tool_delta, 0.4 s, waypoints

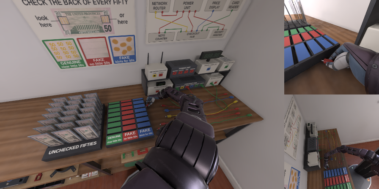R 47 612 493, -45 77 -46, -72 1 70, 0, tips 14 30 104, 13 49 105, 5 37 59, -9 34 53, -18 33 48. Base. Head -52 45. Camera 623, 0 71 71, 100 0 0

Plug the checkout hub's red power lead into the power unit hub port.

R506498492498500502500t502523490i504480491m500500495r500500497l500501496 B500500500 E501500
